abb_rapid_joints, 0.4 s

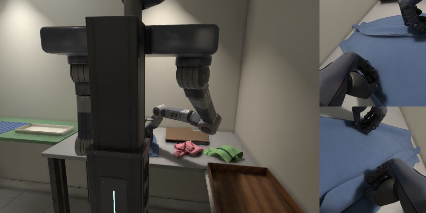R joints 24 41 -84 84 36 -60 9, 444 27 802, -8 -10 -99, 64 76 -13, 13, tips 15 33 124, 21 61 126, 4 61 126, -12 61 121, -28 63 110. L joints 19 -2 -8 99 18 -63 -29, 455 212 798, 3 -1 -100, -96 26 -3, 6, tips 16 -36 124, 21 -57 125, 4 -57 125, -13 -53 121, -27 -55 109. Torso joints 622. Base. Camera -594 -186 1259, 97 14 -21, 15 -99 2
T_ROB_R: MoveAbsJ [24.3,40.6,-84.4,83.9,36.0,-59.8,8.7], vmax, fine, tool0;
T_ROB_R: g_MoveTo 13.1;
T_ROB_R: Set_thumb [15.4,33.1,124.3];
T_ROB_R: Set_index [21.2,61.1,125.7];
T_ROB_R: Set_middle [4.0,61.3,126.0];
T_ROB_R: Set_ring [-12.4,60.7,121.2];
T_ROB_R: Set_little [-27.8,62.6,109.5];
T_ROB_L: MoveAbsJ [19.1,-1.7,-8.4,99.1,17.9,-62.7,-29.2], vmax, fine, tool0;
T_ROB_L: g_MoveTo 5.6;
T_ROB_L: Set_thumb [15.9,-36.5,123.6];
T_ROB_L: Set_index [21.0,-57.3,125.1];
T_ROB_L: Set_middle [4.2,-56.9,125.0];
T_ROB_L: Set_ring [-12.8,-53.0,121.5];
T_ROB_L: Set_little [-27.3,-54.7,109.1];
Set_torso [621.7];
Set_base [0.0,0.0,0.0];

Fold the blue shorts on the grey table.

T_ROB_R: MoveAbsJ [29.9,39.8,-86.2,85.9,37.0,-60.3,5.3], vmax, fine, tool0;
T_ROB_R: g_MoveTo 12.2;
T_ROB_R: Set_thumb [15.5,32.8,124.4];
T_ROB_R: Set_index [20.2,59.9,124.6];
T_ROB_R: Set_middle [4.0,61.1,124.9];
T_ROB_R: Set_ring [-12.5,60.7,121.1];
T_ROB_R: Set_little [-27.7,62.6,109.5];
T_ROB_L: MoveAbsJ [19.1,-1.8,-8.4,98.8,17.9,-62.5,-29.3], vmax, fine, tool0;
T_ROB_L: g_MoveTo 8.6;
T_ROB_L: Set_thumb [14.9,-34.2,123.9];
T_ROB_L: Set_index [21.0,-58.0,124.6];
T_ROB_L: Set_middle [4.1,-57.7,125.5];
T_ROB_L: Set_ring [-12.6,-52.5,122.1];
T_ROB_L: Set_little [-27.2,-54.6,109.1];
Set_base [0.0,0.1,0.0];
